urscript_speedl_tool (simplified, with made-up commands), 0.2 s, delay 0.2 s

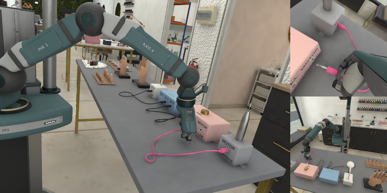R 203 371 722, -2 81 59, 23 58 -78, 0, tips 17 37 106, 19 53 107, 7 44 63. Base. Camera 396, 5 32 95, 99 -14 0

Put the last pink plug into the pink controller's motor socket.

speedl(in_tool([0.026, -0.003, 0.004, 0.00, 0.01, 0.03]), a=5)
rq_move(255)
set_thumb([0.000, 0.000, 0.000])
set_index([0.000, 0.000, 0.000])
set_middle([0.000, 0.000, 0.000])
set_base([0.000, 0.000, 0.00])
